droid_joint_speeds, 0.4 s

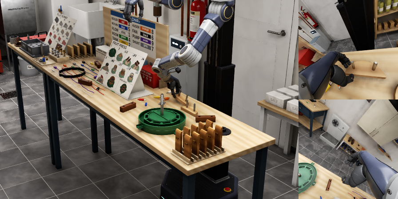R joints 10 109 -71 86 71 -101 73, 492 24 535, 0 0 -100, 100 0 0, 41, tips 15 19 124, 24 75 125, 6 75 125, -10 40 66, -21 39 60. L joints 4 48 -111 73 94 -63 -81, 184 -32 40, -10 18 -98, 87 49 1, 30, tips 15 -27 123, 24 -73 125, 6 -70 123, -10 -41 57, -21 -40 51. Torso joints 790. Base. Camera 1638 1921 979, -50 -78 -37, -84 55 -1

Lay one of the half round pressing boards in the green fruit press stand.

[0.00, 0.00, 0.00, 0.01, 0.00, 0.00, 0.00, 0.57, 0.000, 0.000, 0.000, 0.000, 0.000, 0.000, 0.000, 0.000, 0.000, 0.000, 0.000, 0.000, 0.000, 0.000, 0.000, 0.03, 0.28, 0.17, -0.32, 0.29, -0.45, -0.55, 0.66, -0.005, 0.036, 0.009, 0.002, -0.016, 0.006, 0.000, -0.008, 0.005, 0.000, 0.002, 0.023, 0.001, 0.004, 0.019, 0.001, 0.000, 0.000, 0.000]
